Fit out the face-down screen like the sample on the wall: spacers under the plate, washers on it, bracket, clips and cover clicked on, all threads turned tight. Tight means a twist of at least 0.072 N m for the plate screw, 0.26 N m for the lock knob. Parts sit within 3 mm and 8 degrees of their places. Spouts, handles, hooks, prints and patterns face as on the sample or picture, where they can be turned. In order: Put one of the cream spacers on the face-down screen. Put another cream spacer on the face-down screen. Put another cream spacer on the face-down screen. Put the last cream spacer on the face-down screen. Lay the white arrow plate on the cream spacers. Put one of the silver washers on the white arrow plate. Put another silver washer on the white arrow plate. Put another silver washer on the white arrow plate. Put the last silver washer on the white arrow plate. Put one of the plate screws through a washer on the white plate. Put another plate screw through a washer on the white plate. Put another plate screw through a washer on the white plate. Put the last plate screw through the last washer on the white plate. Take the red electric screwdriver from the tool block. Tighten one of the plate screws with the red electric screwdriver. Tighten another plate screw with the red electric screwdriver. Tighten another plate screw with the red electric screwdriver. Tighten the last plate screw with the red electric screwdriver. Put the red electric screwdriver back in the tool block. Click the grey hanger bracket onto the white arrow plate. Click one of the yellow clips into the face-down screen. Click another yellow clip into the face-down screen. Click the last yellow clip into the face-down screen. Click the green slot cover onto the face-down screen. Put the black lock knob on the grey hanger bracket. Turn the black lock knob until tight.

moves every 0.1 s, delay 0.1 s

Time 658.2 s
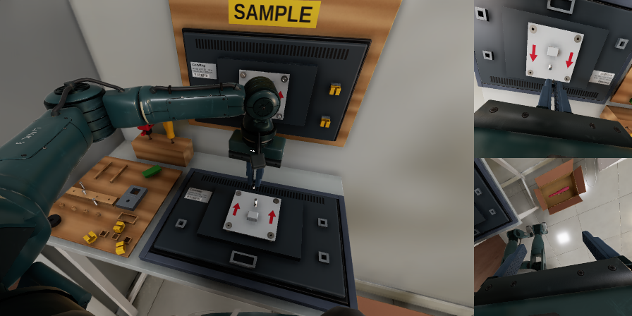C541 R599558255500600500591500458110e627535193 L511603339500600500405500530008e436550330 E524541

L522515498
L508511500
hold
L500500501500500500500
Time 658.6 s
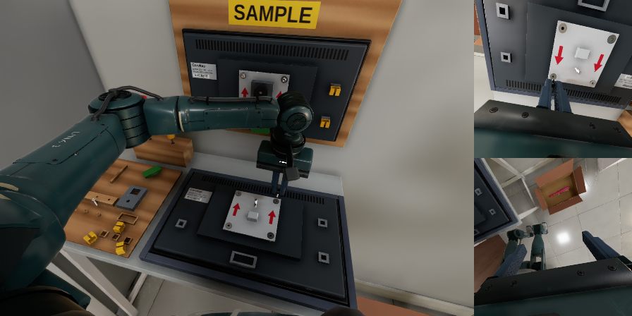C541 R599558255500600500591500458110e627535193 L523609338500600500405500530008e448554330 E524541

hold
L500500500
hold
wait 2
L499505500
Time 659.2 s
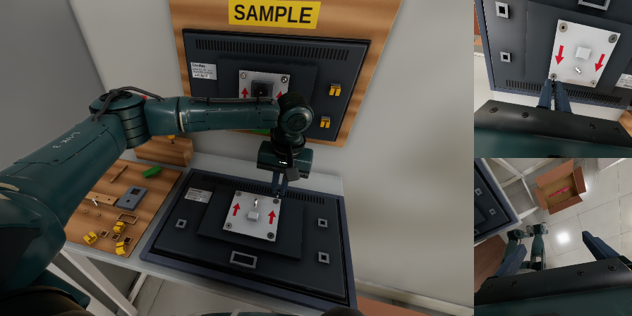C541 R599558255500600500591500458110e627535193 L523609338500600500405500530008e448554331 E524541

L499510499
L499511499
L499509500
L500507501
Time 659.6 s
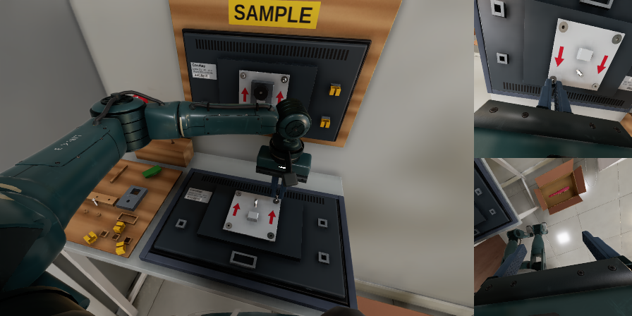C541 R599558255500600500591500458110e627535193 L522613338500600500405500530008e448555330 E524541

L500506500
hold
hold
L500500500
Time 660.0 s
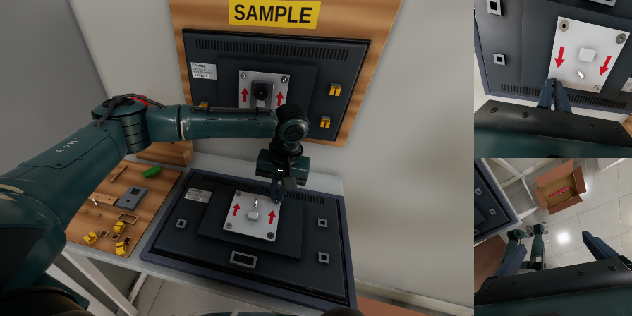C541 R599558255500600500591500458110e627535193 L522615338500600500405500530008e448556330 E524541

hold
L500501500
L500504500
L500507500
L500509500
L500508500
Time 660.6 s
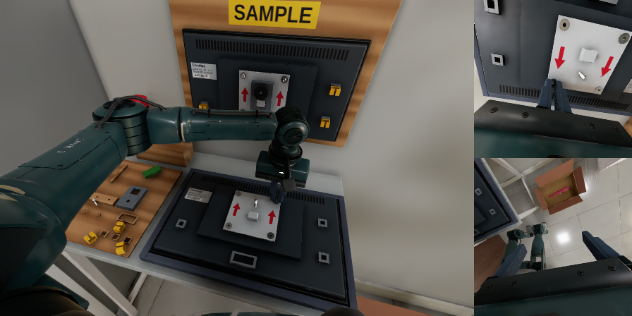C541 R599558255500600500591500458110e627535193 L522617338500600500405500530008e448557330 E524541

L500505500
hold
hold
L500502500500500500509
hold
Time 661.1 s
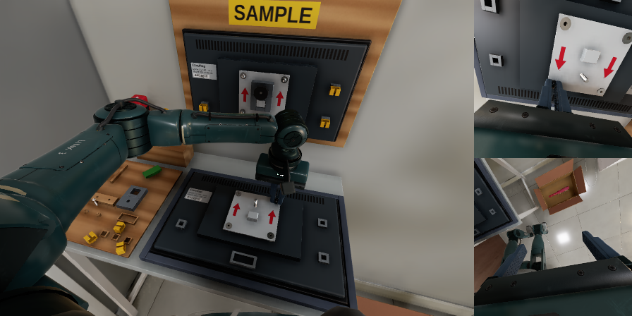C541 R599558255500600500591500458110e627535193 L522618338500600500405500530008e448558330 E524541

hold
L500500500
hold
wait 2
L500494500
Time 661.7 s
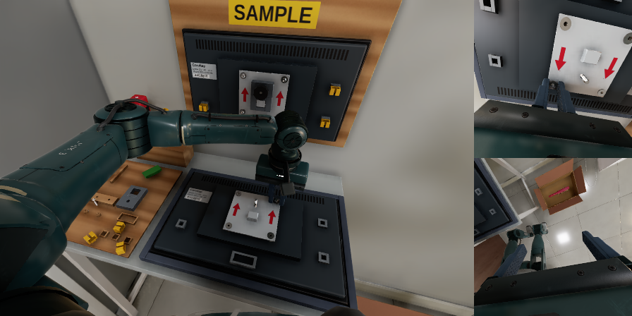C541 R599558255500600500591500458110e627535193 L522619338500600500405500530017e448558330 E524541

L499487500
L496483501
L490483501
L473483501e474488501
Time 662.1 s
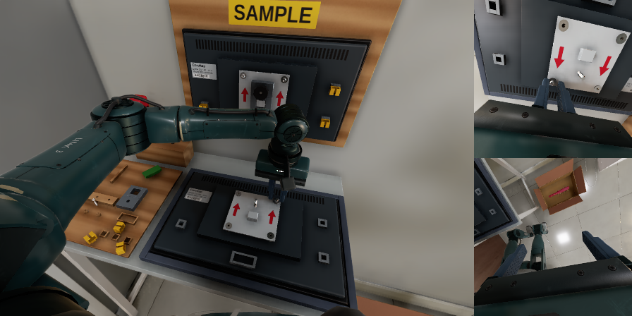C541 R599558255500600500591500458110e627535193 L522614338500600500405500530017e447556330 E524541

L455482503
L442485504
L437490504
L434495503
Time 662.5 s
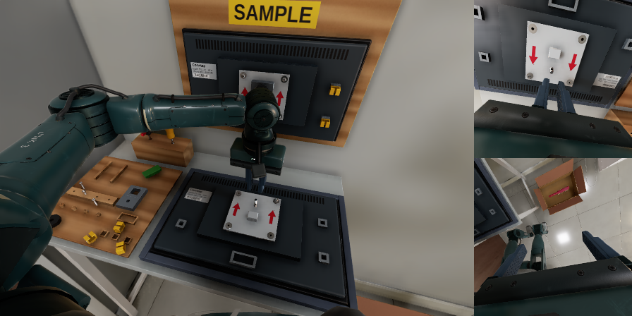C541 R599558255500600500591500458110e627535193 L501606339501600501405500530017e423551327 E524541

L434498503
L434500504e446491471
L435501504e449488467
L435502504
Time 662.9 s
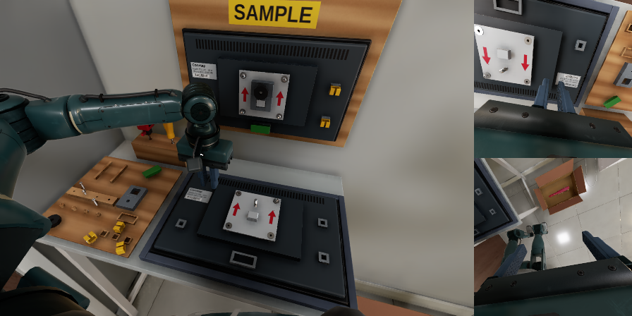C541 R599558255500600500591500458110e627535193 L477606341501600500405500530017e404549318 E524541

L434503504
L434505504
L435506504
L435508504
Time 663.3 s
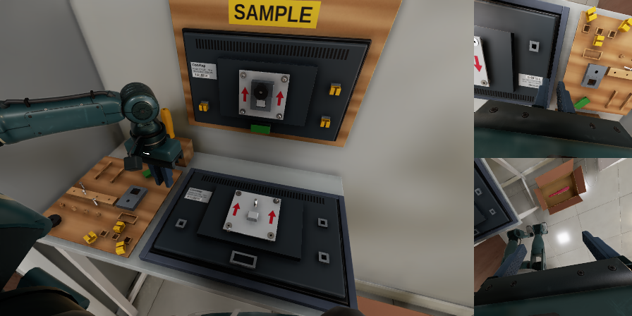C541 R599558255500600500591500458110e627535193 L448607342501600500405501530017e385545301 E524541

L436509504
L436511504
L437514504
L440518504
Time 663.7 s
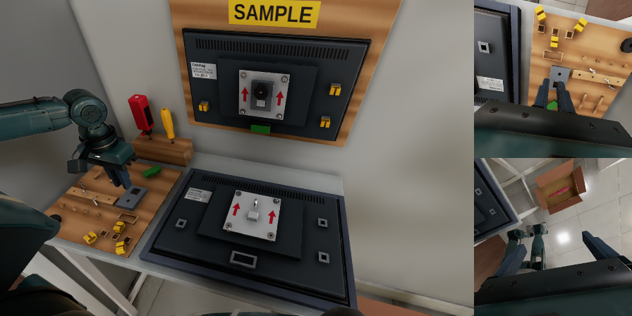C541 R599558255500600500591500458110e627535193 L421611344500600500405500530017e376541285 E524541

L447520503
L464519502
L480517501
L493510501
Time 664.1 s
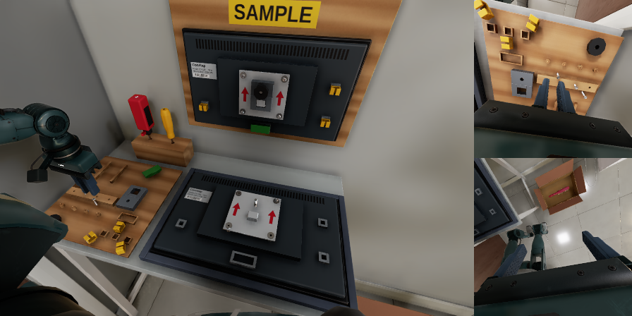C541 R599558255500600500591500458110e627535193 L399619345500600500405500530017e373539279 E524541

hold
hold
hold
hold
L501506500
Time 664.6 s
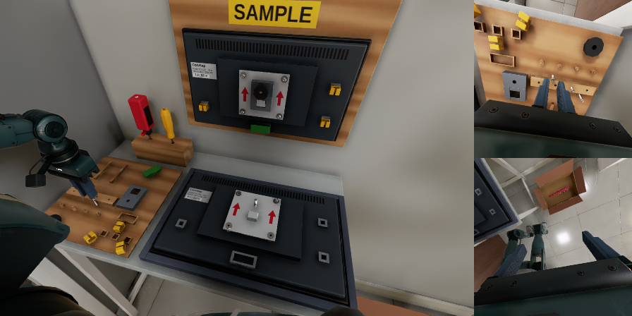C541 R599558255500600500591500458110e627535193 L397621345500600500405500530017e373539279 E524541

L501512500
L500514500
L499513499
L500508499
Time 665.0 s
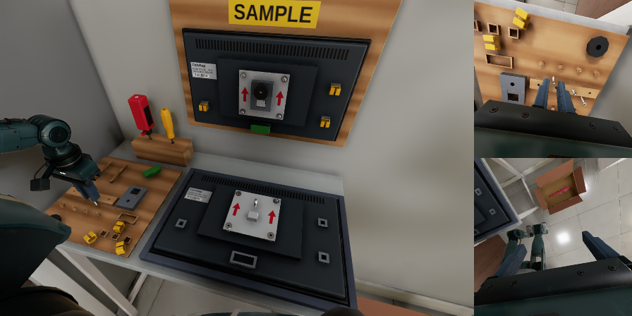C541 R599558255500600500591500458110e627535193 L397625345500600500405500530017e374540281 E524541

L500503500
hold
L500500500500500500491
hold
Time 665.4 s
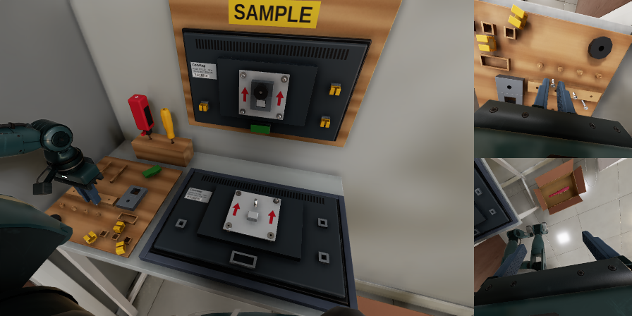C541 R599558255500600500591500458110e627535193 L397627345500600500405500530017e374540281 E524541

hold
hold
hold
L500500500500500500497
hold
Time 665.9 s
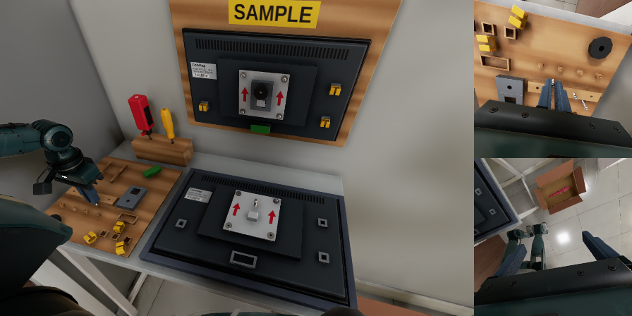C541 R599558255500600500591500458110e627535193 L397627345500600500405500530008e374540281 E524541

hold
L500492501
L501483501
L504479500
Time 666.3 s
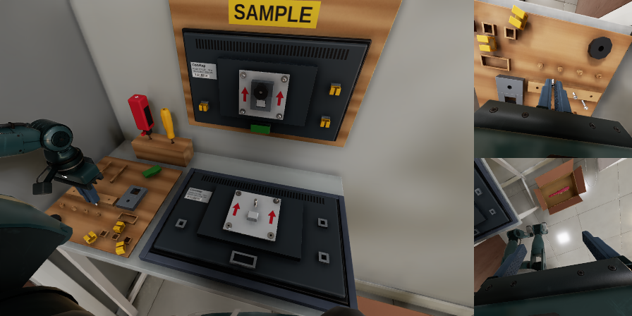C541 R599558255500600500591500458110e627535193 L397626345500600500405500530008e374540281 E524541

L510479499
L527476500
L545472500
L558474499
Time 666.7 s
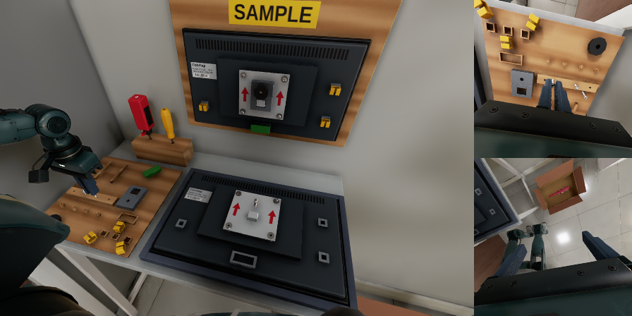C541 R599558255500600500591500458110e627535193 L405615345500600500405500530008e374539281 E524541

L563479499
L566483500
L567485500
L567489499e526508542
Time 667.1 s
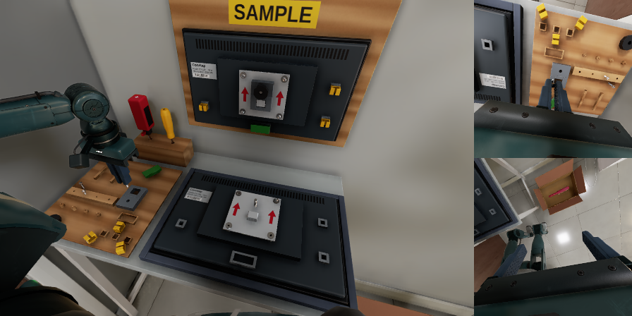C541 R599558255500600500591500458110e627535193 L429607345500600500405500530008e378543290 E524541

L568491499e533506544
L569493500e538505544
L568496499
L568498499
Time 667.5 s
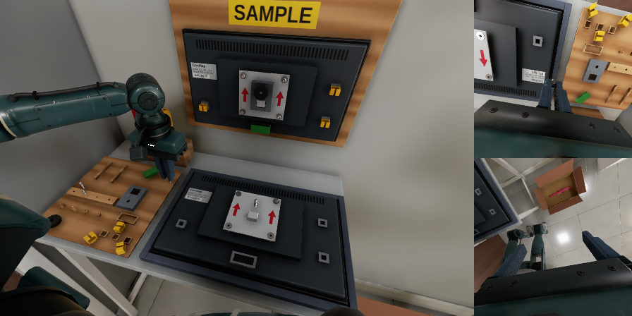C541 R599558255500600500591500458110e627535193 L458603345500600500405500530008e392546309 E524541

L568501499
L565507499
L559512500
L540515500
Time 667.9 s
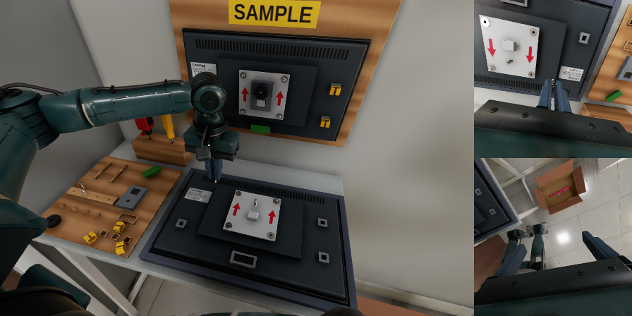C541 R599558255500600500591500458110e627535193 L487603344500600500405500530008e415550324 E524541

L521515500
L507510500
hold
L500500500
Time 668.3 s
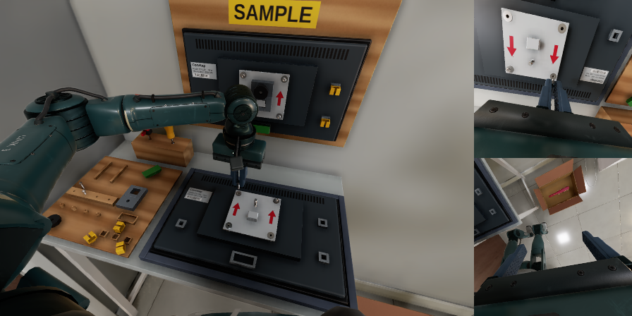C541 R599558255500600500591500458110e627535193 L498609344500600500405500530008e425553328 E524541

hold
hold
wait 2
L500505500e499498500
L499510500
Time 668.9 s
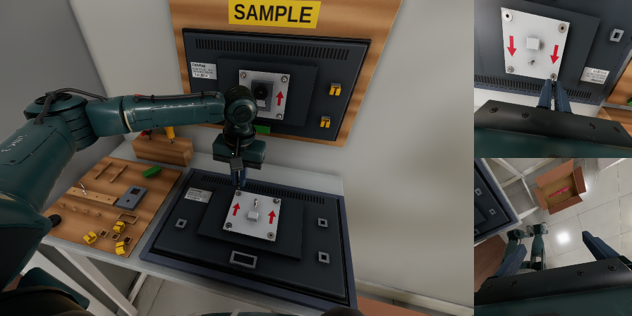C541 R599558255500600500591500458110e627535193 L498609344500600500405500530008e425553327 E524541

L499511500
L500510500
L500508500
L500506500
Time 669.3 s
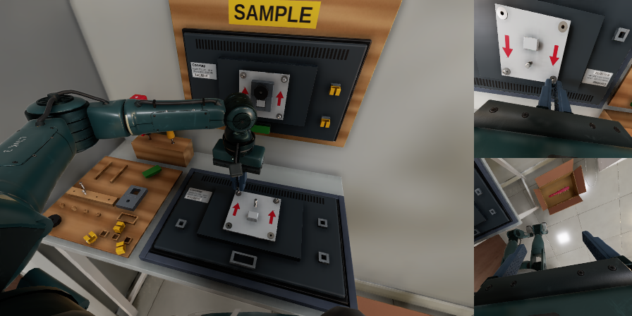C541 R599558255500600500591500458110e627535193 L498613344500600500405500530008e425554327 E524541

hold
hold
hold
L500503500
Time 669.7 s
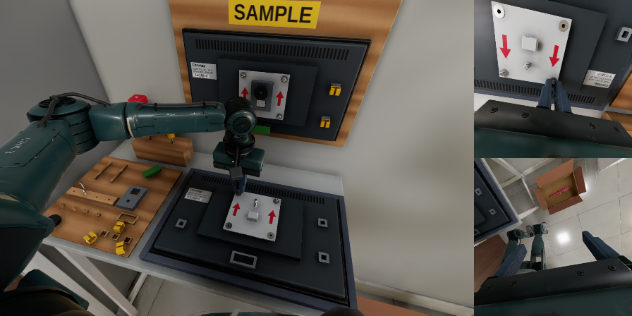C541 R599558255500600500591500458110e627535193 L498615344500600500405500530008e425555327 E524541

L500507500
L501510500
L501509500
L500505499
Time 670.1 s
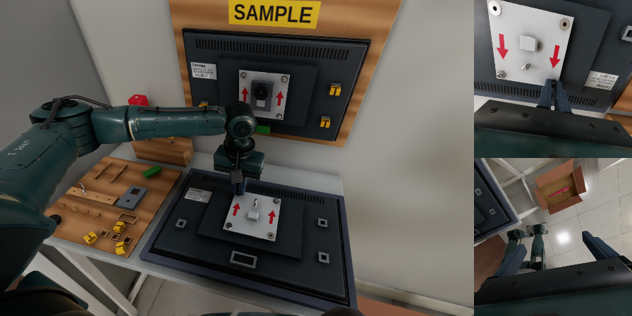C541 R599558255500600500591500458110e627535193 L498618345500600500405500530008e425556327 E524541

hold
hold
L500502499499500500509
hold
hold
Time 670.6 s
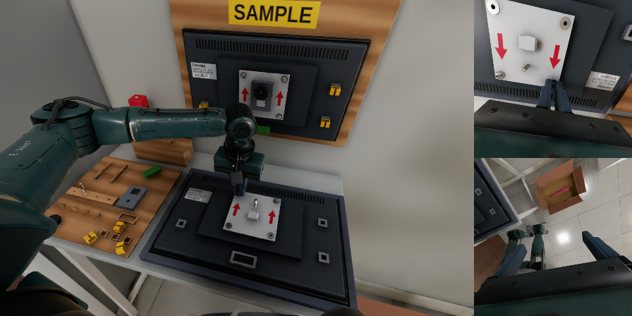C541 R599558255500600500591500458110e627535193 L498618344500600500405500530017e425556327 E524541

hold
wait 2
L500494500
L499488500
L496484500
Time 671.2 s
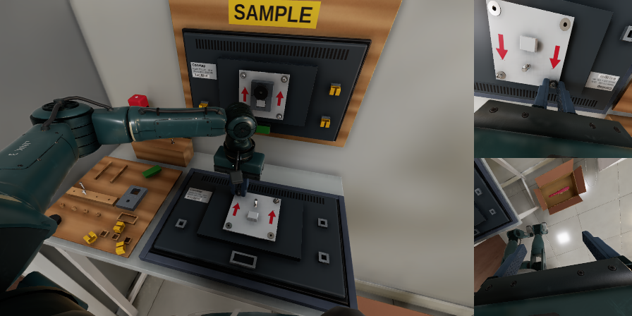C541 R599558255500600500591500458110e627535193 L498616344500600500405500530017e425556327 E524541

L490483501
L473481503
L455481504
L442485505
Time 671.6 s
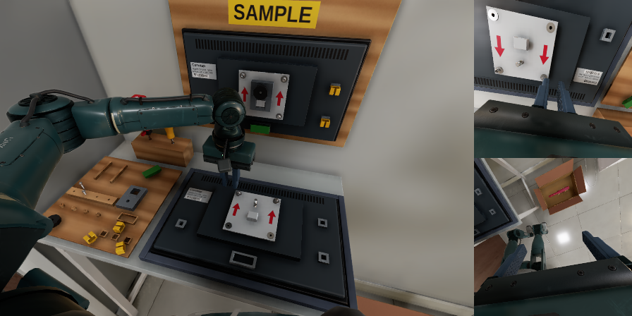C541 R599558255500600500591500458110e627535193 L490609345500600500405500530017e420553326 E524541

L436490505e448486472
L434496505
L434498505
L434500505
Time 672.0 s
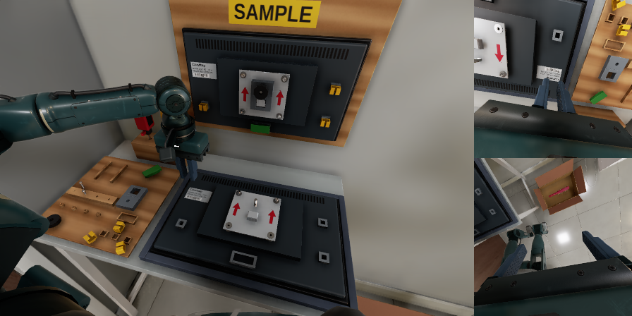C541 R599558255500600500591500458110e627535193 L463605347500600500405501530017e398548314 E524541

L434502505
L434504505
L434506506
L434507506
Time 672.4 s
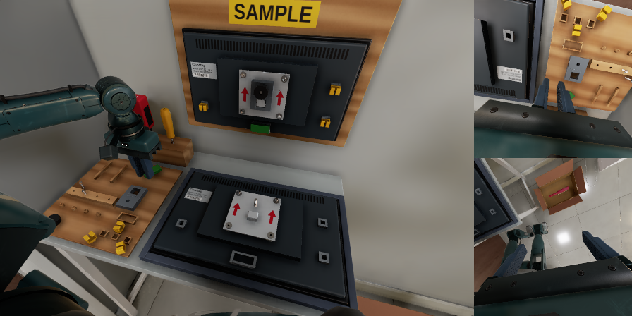C541 R599558255500600500591500458110e627535193 L431607350500600499405501530017e381544295 E524541

L434509506
L436512505501500500500
L436515505
L440518505
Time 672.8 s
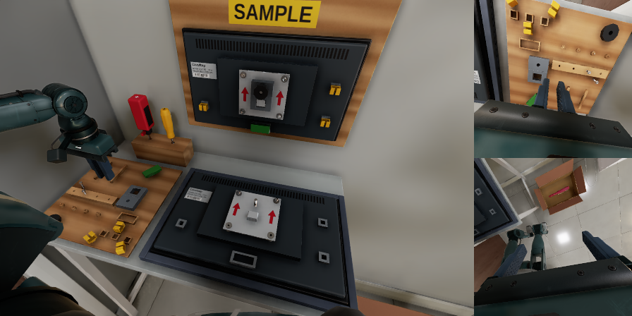C541 R599558255500600500591500458110e627535193 L406611352501600500405501530017e376541286 E524541

L447521505
L464521503
L481517501
L494510501
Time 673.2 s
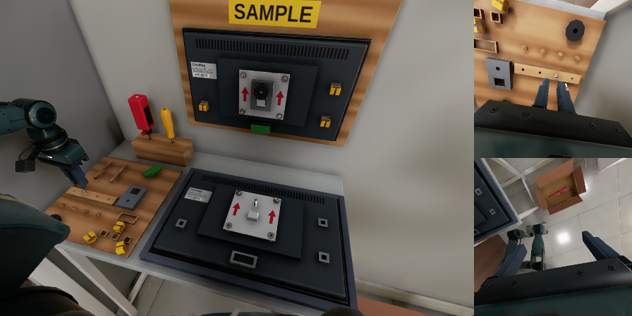C541 R599558255500600500591500458110e627535193 L387619353500600500405501530017e375540283 E524541

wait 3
L500500500
hold
hold
L500506499
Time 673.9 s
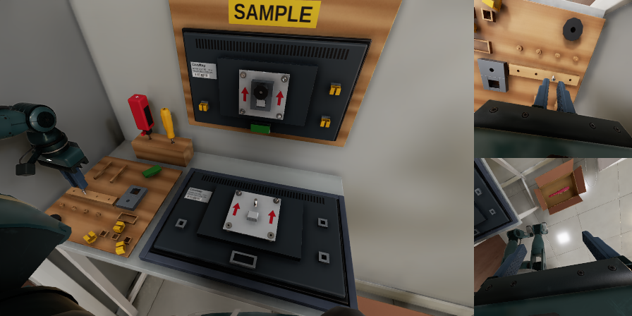C541 R599558255500600500591500458110e627535193 L386621353500600500405500530017e375541283 E524541

L499511499
L500514499
L500513500
L500509500
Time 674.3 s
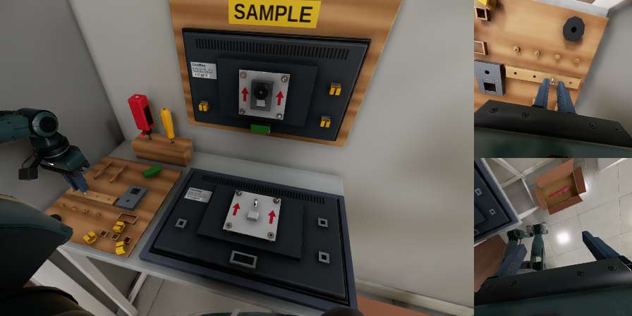C541 R599558255500600500591500458110e627535193 L386625353500600500405500530017e375541284 E524541

hold
hold
L500500500500500500491
hold
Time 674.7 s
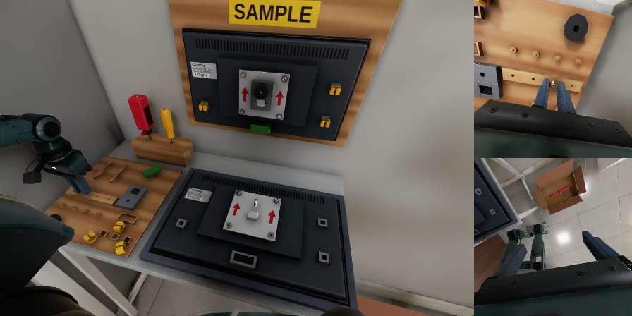C541 R599558255500600500591500458110e627535193 L386627353500600500405500530017e376542285 E524541

hold
hold
hold
L500500500500500500497
hold
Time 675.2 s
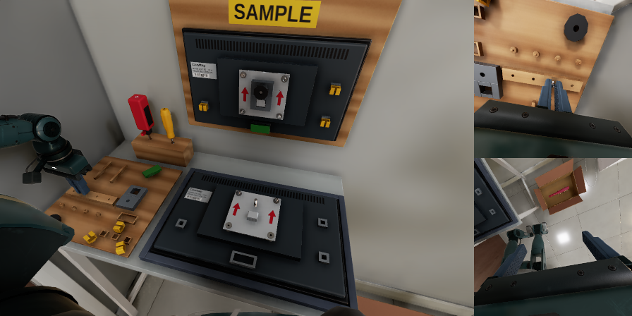C541 R599558255500600500591500458110e627535193 L386627353500600500405500530008e376542285 E524541

hold
L500491500
L501483500
L504479499
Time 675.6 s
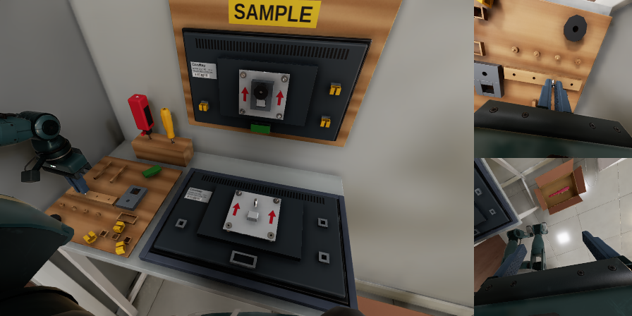C541 R599558255500600500591500458110e627535193 L386625353500600500405500530008e375541285 E524541

L511480496
L529477491
L547475486
L559477482
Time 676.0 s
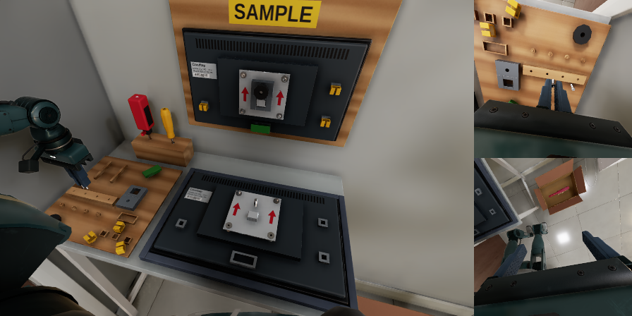C541 R599558255500600500591500458110e627535193 L398614349500600500405500530008e374539281 E524541

L563481481
L566485480
L567488480
L567490480499500500500
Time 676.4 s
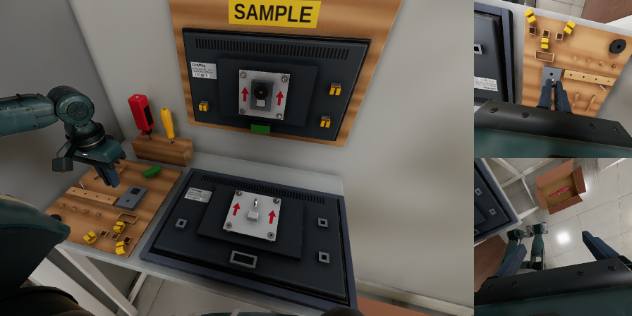C541 R599558255500600500591500458110e627535193 L422607342500600501405500530008e375540283 E524541

L566491481
L567492480e523509540
L567493480e529505543
L567494480e539507546
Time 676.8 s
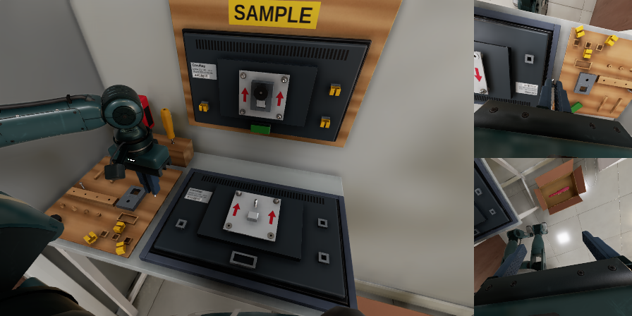C541 R599558255500600500591500458110e627535193 L454604333500600500405500530008e386545302 E524541

L566496480
L567497480
L567499480
L568501480
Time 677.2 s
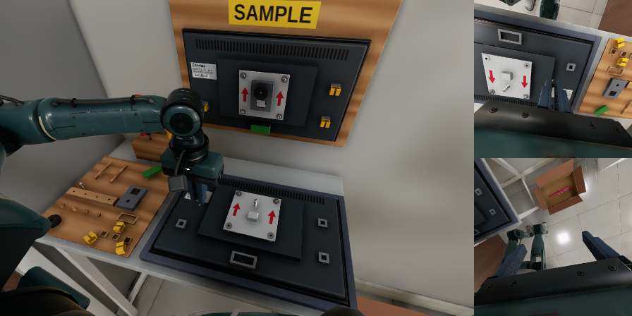C541 R599558255500600500591500458110e627535193 L483602324500600500405500530008e408550321 E524541

L567503480e568507528
L564507480e567507520
L559511482e563509512
L542515487e544510505
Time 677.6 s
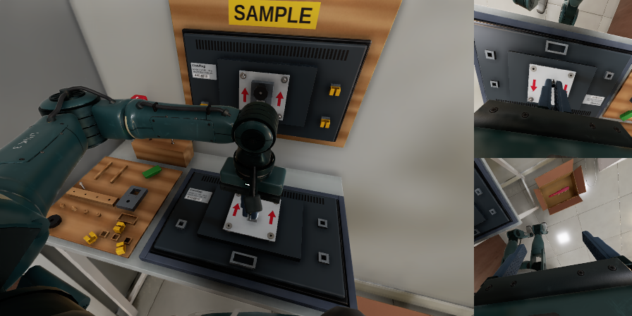C541 R599558255500600500591500458110e627535193 L510605316499600500404499530008e437554330 E524541

L523515493e523507501
L508510498
L502503500
hold
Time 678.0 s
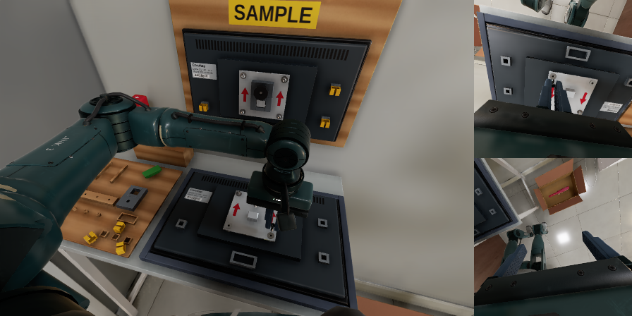C541 R599558255500600500591500458110e627535193 L516609314500600500405500530008e443555330 E524541

L500500500
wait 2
L500505500
L500510500
L500511500
L500509500
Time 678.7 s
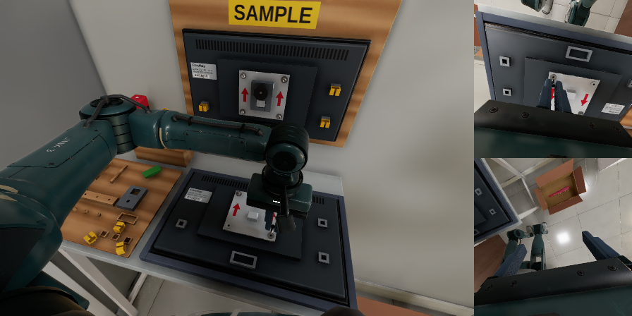C541 R599558255500600500591500458110e627535193 L516611314500600500405500530008e443557330 E524541

L500507500
L500505500
L500503500
hold
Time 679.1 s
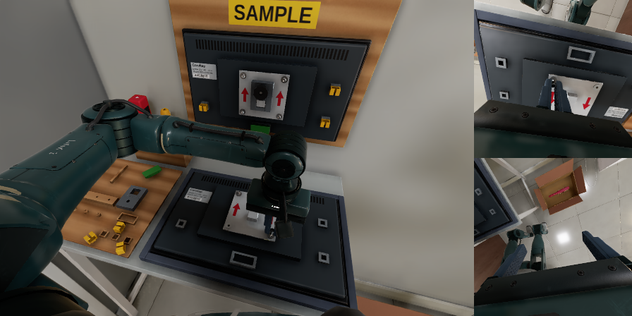C541 R599558255500600500591500458110e627535193 L516614314500600500405500530008e443558330 E524541

hold
hold
L500504499
L500508499
L500509500
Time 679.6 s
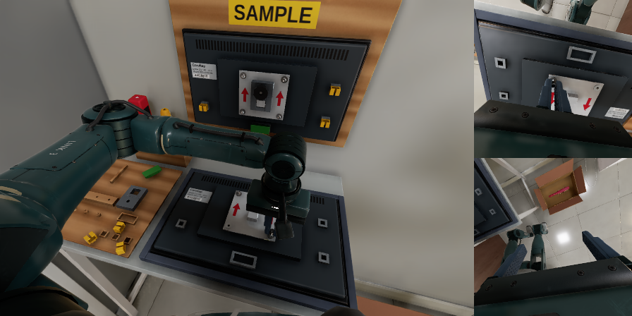C541 R599558255500600500591500458110e627535193 L516615314500600500405500530008e443559329 E524541

L500508501
L500505500
hold
hold
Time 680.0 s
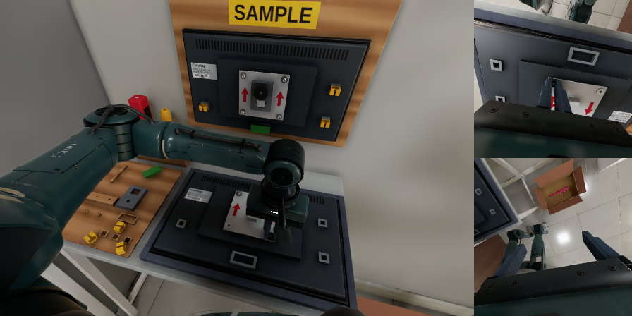C541 R599558255500600500591500458110e627535193 L516618314500600500405500530008e443560329 E524541

L500501500500500500509
hold
hold
hold
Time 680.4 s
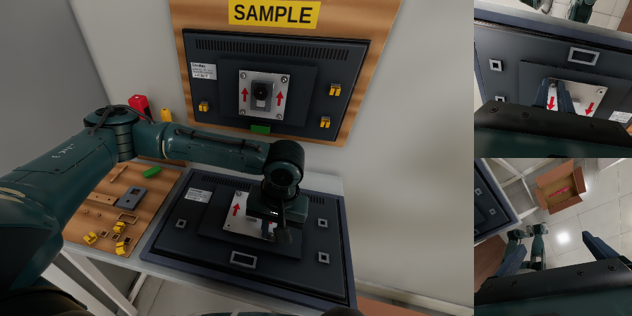C541 R599558255500600500591500458110e627535193 L516619314500600500405500530017e443560329 E524541

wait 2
L500495500
L499489500
L496484502500499500500
L489482504500498500500
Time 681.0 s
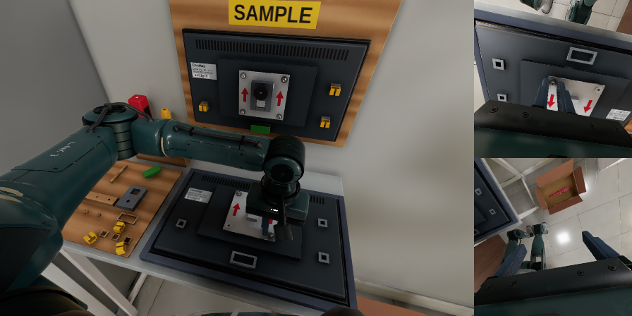C541 R599558255500600500591500458110e627535193 L516616314500600500405500530017e443559329 E524541

L471480510500494500500
L453479517500490500500
L441482520500487500500
L438487521500486501500e436484481
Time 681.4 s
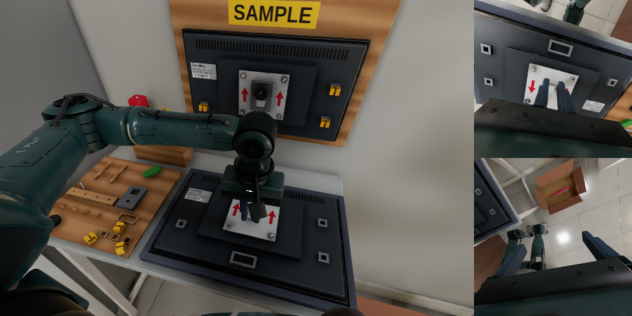C541 R599558255500600500591500458110e627535193 L501607319501600500402501519017e430555328 E524541

L436491522500486501500
L436493522500486501500
L435495522500486500500
L435497522499485500500
